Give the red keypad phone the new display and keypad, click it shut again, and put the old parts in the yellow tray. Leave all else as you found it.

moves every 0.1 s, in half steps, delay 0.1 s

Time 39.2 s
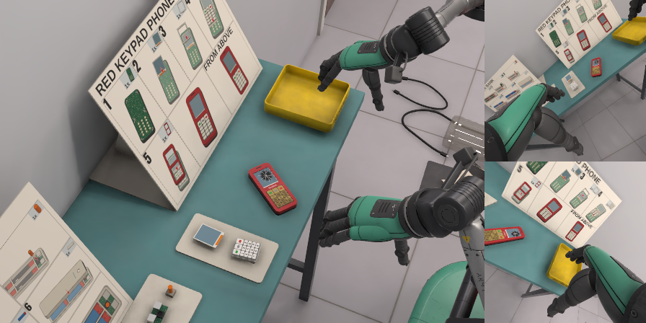C552 R559759497499600500411499546096t515488623i521606624m504606625r487607622l472604602e630740549 L555743402499600500589500454096t515512623i521394624m504394625r487393622l472396602e613753344

hold
B500502499
B500507495
B500515489
B500523483
B501531478
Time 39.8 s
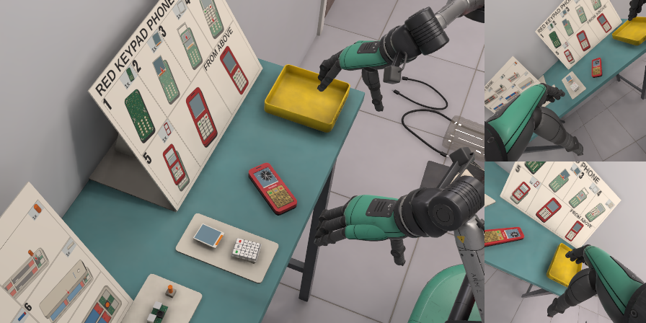C552 R558759496499600500412499548096t515488623i521606624m504606625r487607622l472604602e631740546 L551742401499600500587501451096t515512623i521394624m504394625r487393622l472396602e608753341

B501538474
R498500498 B501544469
B501549465
L500500498 B502553462
B502557460
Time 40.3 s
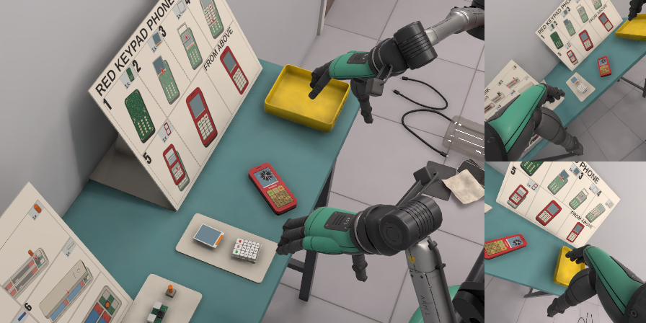C552 R552759489499600500418499558096t515488623i521606624m504606625r487607622l472604602e630740530 L535743395499600500581501442096t515512623i521394624m504394625r487393622l472396602e584753329

B503560458
B503561457
B503561457
B502559458
B502557459
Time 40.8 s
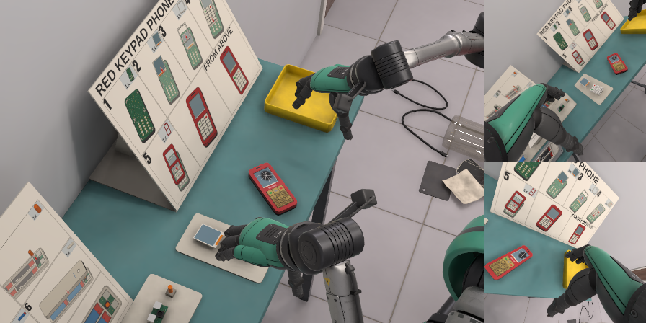C552 R543759481500600501427499568096t515488623i521606624m504606625r487607622l472604602e627740514 L514743391500600500573500431096t515512623i521394624m504394625r487393622l472396602e558753320

B502554461
B501551464
B501545468
B501539472
B501532477
